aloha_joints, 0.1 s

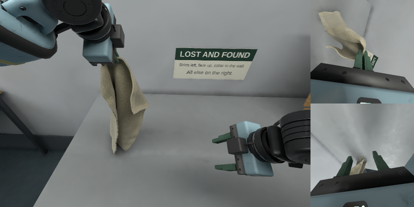R joints 85 64 -66 144 70 -75 -11, 373 -180 233, 38 34 -86, -92 8 -37, 61. L joints 120 30 -72 108 67 -100 -19, 533 113 448, 67 0 -74, 74 -1 67, 3. Torso joints 474. Base. Head 0 40. Camera 152 1 604, 77 0 -64, 0 -100 0
[2.102, 0.522, -1.252, 1.879, 1.169, -1.744, -0.324, 0.03, 1.488, 1.123, -1.154, 2.510, 1.217, -1.308, -0.196, 0.55, 0.474, 0.000, 0.000, 0.000, 0.001, 0.698]

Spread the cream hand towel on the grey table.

[2.102, 0.522, -1.252, 1.881, 1.168, -1.745, -0.322, 0.05, 1.488, 1.123, -1.154, 2.512, 1.217, -1.308, -0.195, 0.55, 0.474, -0.005, -0.032, -0.006, 0.001, 0.701]
